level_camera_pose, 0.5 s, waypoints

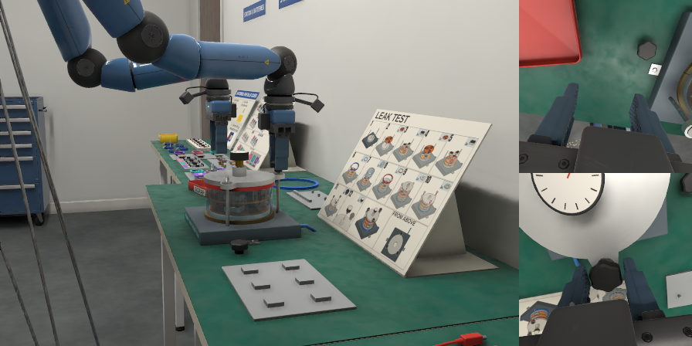R 45 195 1210, 0 100 0, -22 0 97, 40. L -106 185 1400, 1 100 0, 27 0 -96, 60. Base. Camera 342, 0 18 98, 100 -1 0
R511549553500600500478500597040 L473546600501600500527500404060 B500500500

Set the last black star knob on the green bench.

R511549553500600500528500596041
